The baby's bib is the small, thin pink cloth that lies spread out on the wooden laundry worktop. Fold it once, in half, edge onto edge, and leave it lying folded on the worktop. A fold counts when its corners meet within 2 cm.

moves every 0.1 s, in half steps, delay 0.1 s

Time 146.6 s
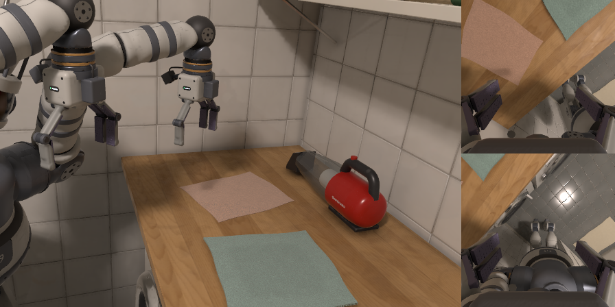C522 R443569409500600500458500409120e401540364 L486581474500600500458500409120e431541437

hold
L500502500
L497508503500498506500
L492520506500494514500e510498510
L486534509502490524500e516496521
L481544512502488532500e521494528
L475552515505486541500e531496534
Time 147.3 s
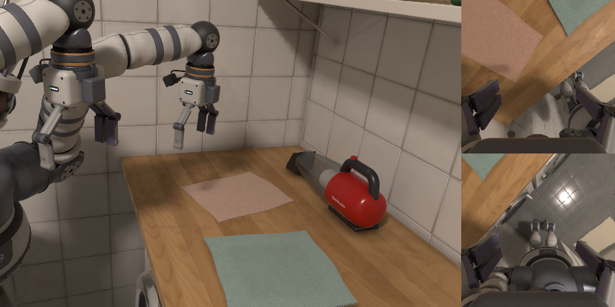C522 R443569409500600500458500409120e401540364 L484585475492600500461497408120e433540439

L469556518508486546500e535496541
L465560519514488552500e538498547
L465556519518492553500e541500555
L468550522526496552500e541502561
L475546523530504547500e543508568
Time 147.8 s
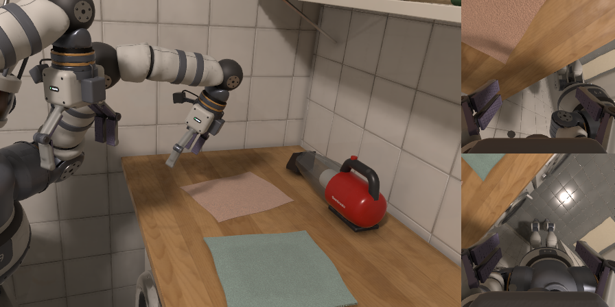C522 R443569409500600500458500409120e401540364 L477598479454588506474493404120e441540449

L487540526534510537500e542510572
L502536524536518526500e540514577
L518532522536522512500e536516581
L534530516534526496500e535522582
L551526510531526479500e529524583
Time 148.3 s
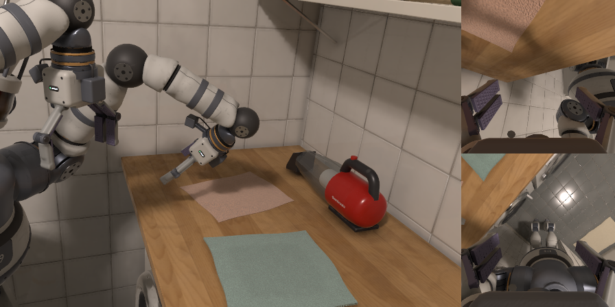C522 R443569409500600500458500409120e401540364 L475608485433566534465512407120e452543467

L567520502524522463500e524526586
L573514492514512450500e518530586
L572508480503496439500e514536590
L559502470488478437500e508540593
L549492466478460438500e503546596
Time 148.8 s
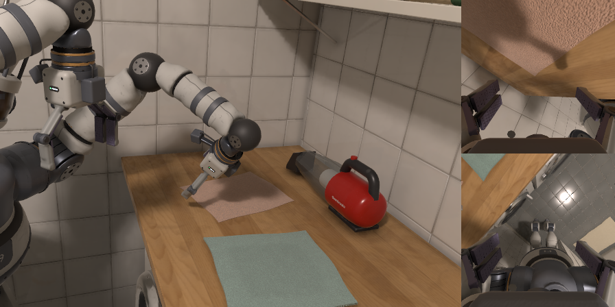C522 R443569409500600500458500409120e401540364 L488612485457572554460539417120e458550487

L540484472471448443500e500550593
L536478482467442450500e495550584
L529472492466442457500e489548575
L527468501469444463500e489546564
L521468509472450471500e489540553
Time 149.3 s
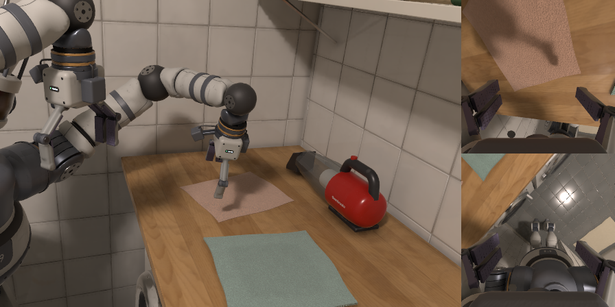C522 R443569409500600500458500409120e401540364 L500608478485596523518526405120e457561508

L519470512477456478500e491536541
L513476512480464484500e491528533
L509484511486474489500e492520523
L504490507493486493500e492510514
Le499506504
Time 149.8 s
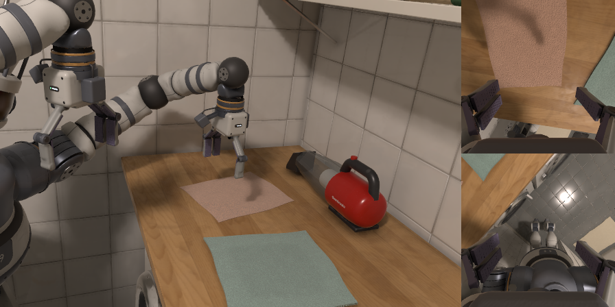C522 R443569409500600500458500409120e401540364 L504601481499600501553501415120e455569518

L500498500500498500500
hold
hold
hold
L500516500500500500460
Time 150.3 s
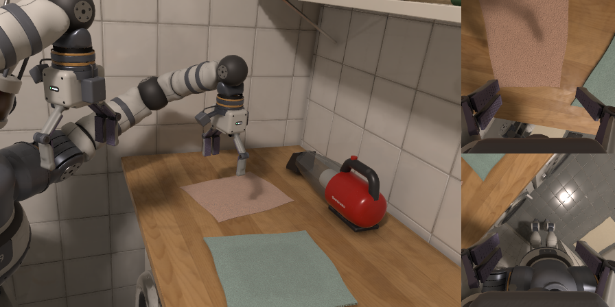C522 R443569409500600500458500409120e401540364 L505601482500600500556500417120e455570519

L497532500500500500460
L496554502500500500460
L496564502e502542521
L496568502500500500460e502546521
L499564501500500500460
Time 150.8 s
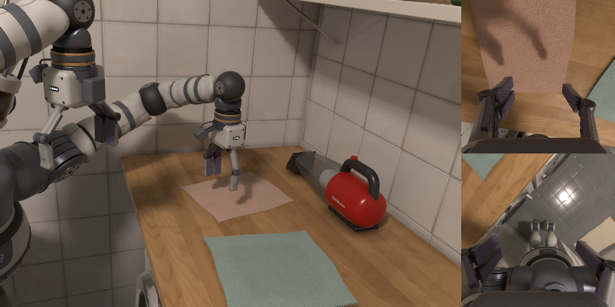C522 R443569409500600500458500409120e401540364 L504612482500600500555500417079e454575522

L499554501
L499542499
L500532500
L500524500
L500518500
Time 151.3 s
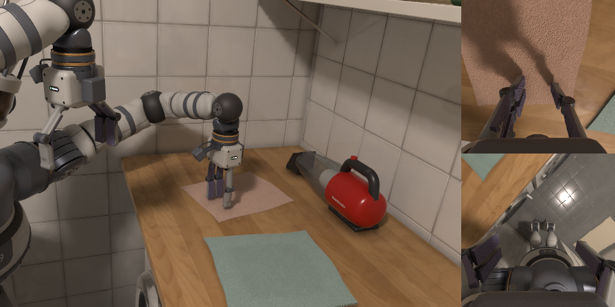C522 R443569409500600500458500409120e401540364 L504623482500600500555500417045e454581525

L500512500
hold
L500506500
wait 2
R500500500500500500460 L490506490500498500504
R500500500500500500460 L480506478
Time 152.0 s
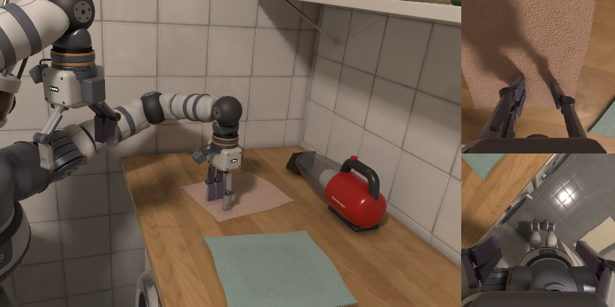C522 R443569409500600500458500409120e401540364 L504624482500600500555500417045e454582525

R500500500500500500460 L468506467500496500500
R500500500500500500460 L463506460500496500500
R501500501500500500460 L458506455499494501500
R501500501500500500469 L456506450499494501500e505498494
L453506450499494501500e511506491
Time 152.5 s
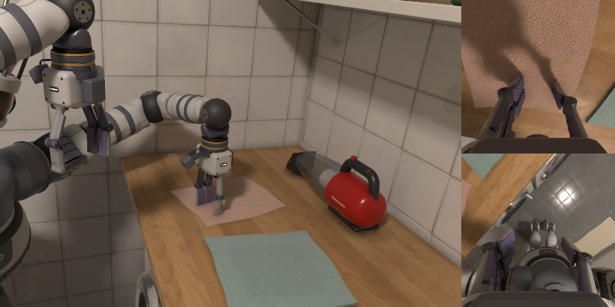C522 R443569409500600500458500409080e401540364 L497625474501600500558500419049e454581525

L453506450499494501500e510498490
L455506452499494501500e508492488
R503500503500498497500 L459506456
R516514524503486489500 L465506461499496501500
R531528551506472479500 L471502470
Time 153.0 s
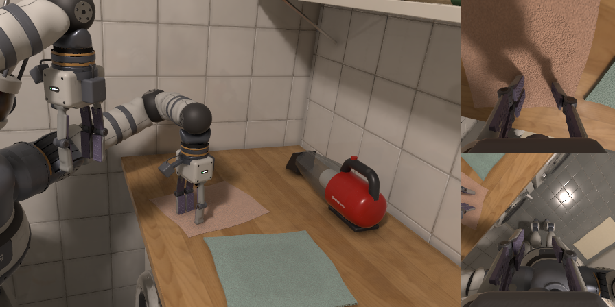C522 R443569410500600500458500409049e401540364 L486625463501600501562500422049e456579522

R546544577511464471500 L481486482
R555554588512460467500e531522505 L496470496
R559564597512456464500e545534504 L525468526
R559572600513454463500e547538503 L551478554
R558580599514454461500e540536502 L572488579
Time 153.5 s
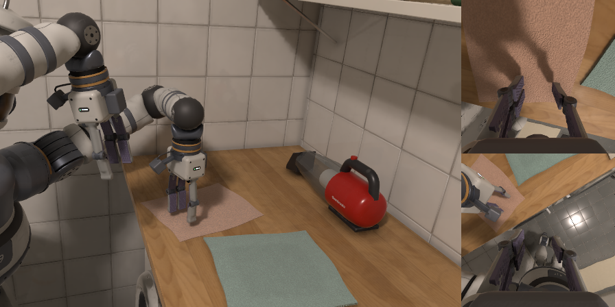C522 R454580427521597510487513402049e407544367 L484620460500600500563500422049e456576520

R554586592514454461500e537538499 L580488590
R549590582514452461500e537542493 L583490592
R543588571514454461500e535542489 L579492588
R536588561514454461500e534544485 L569498579
R527582550513456463500e532544484 L557500565
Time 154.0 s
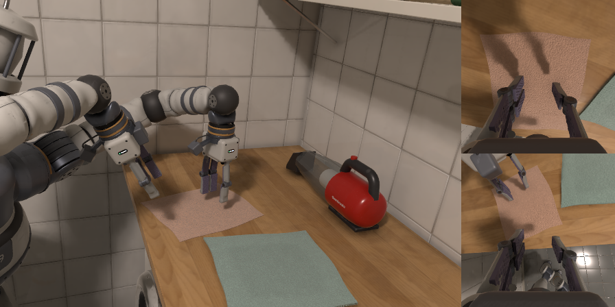C522 R466601448542585532530520407049e416553368 L502617480499600499563500422049e455580524

R519572538512458467500 L544506547
R515558528511464471500 L531504532
R508538515508476483500 L516504518
hold
L501500501
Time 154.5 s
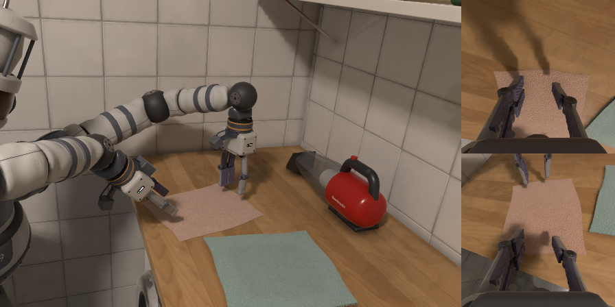C522 R471616457549570552560516422049e422562364 L512618491499600499563500422049e456580523

hold
hold
R500514503500506500500 L507514493500504500500
R502528504500512500500 L512528487500510500500
R500534506499512499500 L512534487500510500500
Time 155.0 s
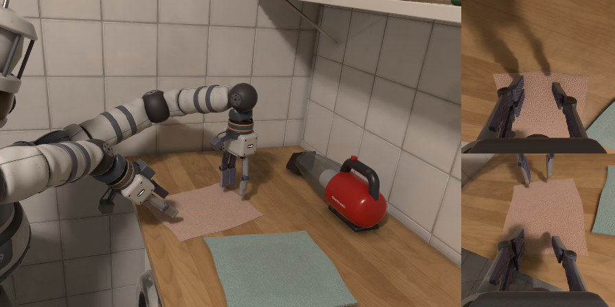C522 R471618458550569553561516422049e423563364 L513619491500600500562500421049e456580523

R502528504 L508528491500508500500
R500520500 L504520496
R501514499 L501514499
R500508500 L500508500
hold
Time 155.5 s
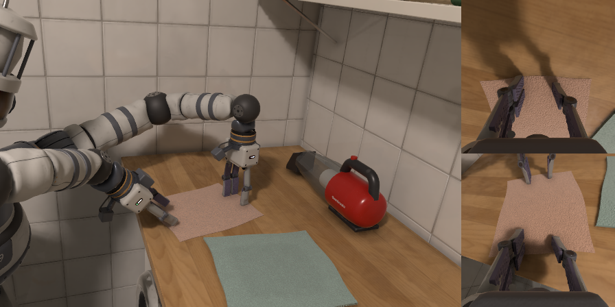C522 R472623458552569550558515420048e423563368 L514625489500600500558500418049e457581522

hold
R500506500503500503490 L500506500500500500490
R500506500506500505490 L500506500500500500490
R500506500506500505490 L500506500500500500490
hold
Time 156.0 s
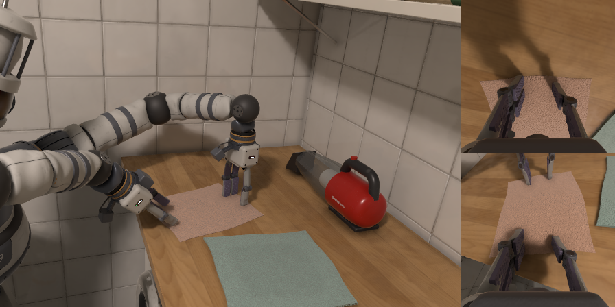C522 R472623458552568552557517420047e423563367 L514625489500600500558500418049e457581522

R499506501500500503493
L501506501500500500496
hold
hold
hold
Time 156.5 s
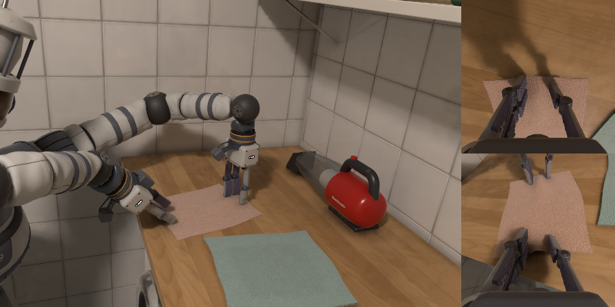C522 R471623458551568553557519420035e424564366 L514624489500600500558500418039e457581522

hold
hold
hold
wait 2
R501508499504500504490 L501506501500500500490
R503508497510500510490 L501506501500500500490
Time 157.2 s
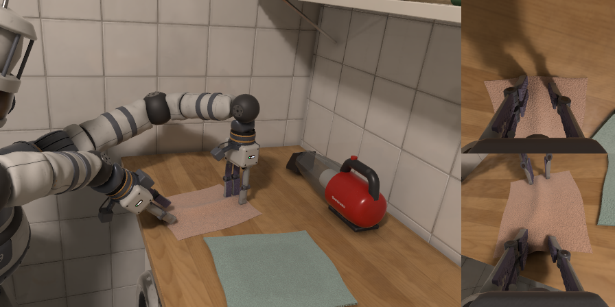C522 R471623458551568553557519420035e424564366 L514624489500600500558500418036e457581522

R503508497509500508490 L501506501500498500490
hold
R500508503500500503493
L501506501500500500497
hold
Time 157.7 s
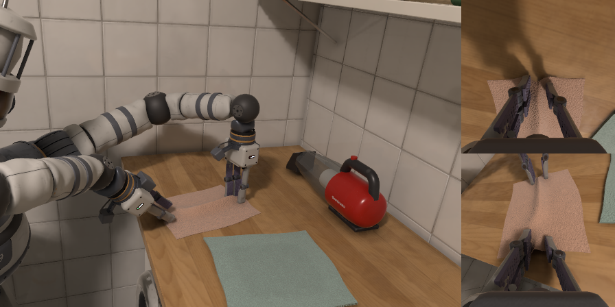C522 R472623458549567556556525421023e424566364 L514624489500600500558500419024e457581522

hold
hold
R501508499504500504490 L501506501500500500490
R501510499509500508490 L501508501500500500490
R503510497507500507493 L501506501500500500493
R503510497502500504493 L501506501500500500493
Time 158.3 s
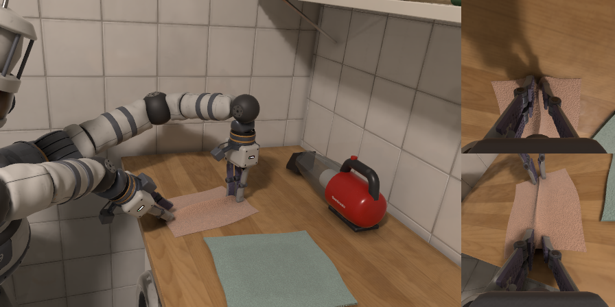C522 R472623458547565560555531423011e425567362 L514625489500600500558500419013e457581522

L501506501500500500493
hold
hold
L503504500500500500495
hold
